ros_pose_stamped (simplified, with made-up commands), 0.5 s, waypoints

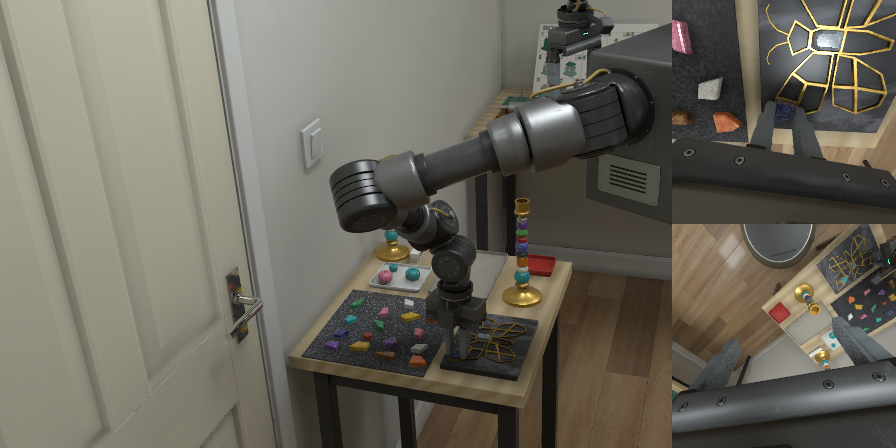R 315 -32 484, 0 0 -100, 0 100 0, 110. L 309 331 28, 0 0 -100, -95 -31 0, 21. Camera -698 1339 989, 73 -54 -42, -62 -78 -9
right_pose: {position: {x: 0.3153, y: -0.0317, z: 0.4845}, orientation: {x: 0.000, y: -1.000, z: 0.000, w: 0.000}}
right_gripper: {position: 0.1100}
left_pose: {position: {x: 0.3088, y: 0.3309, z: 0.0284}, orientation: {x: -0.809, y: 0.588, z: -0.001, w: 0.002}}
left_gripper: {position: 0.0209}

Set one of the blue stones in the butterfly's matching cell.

right_pose: {position: {x: 0.3153, y: -0.0318, z: 0.4844}, orientation: {x: -0.001, y: -1.000, z: 0.000, w: 0.000}}
left_pose: {position: {x: 0.3089, y: 0.3311, z: 0.0273}, orientation: {x: -0.809, y: 0.588, z: -0.001, w: 0.001}}
left_gripper: {position: 0.0359}
